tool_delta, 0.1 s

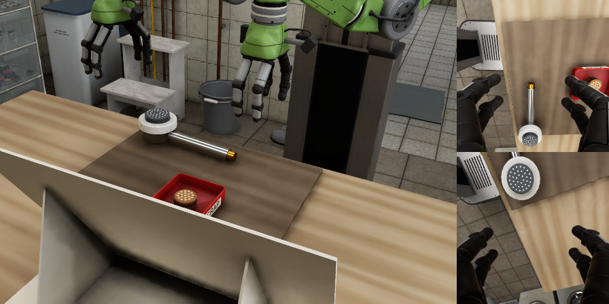R -221 361 976, 0 100 0, -69 0 -72, 110, tips 19 -63 147, 18 63 146, -18 63 147, -18 -63 147. L 76 360 803, 0 100 0, -49 0 -87, 89, tips 18 53 147, 18 -53 147, -18 -53 147, -18 53 147. Base. Camera 1383, 2 51 86, 100 -4 0

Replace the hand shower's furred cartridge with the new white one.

done
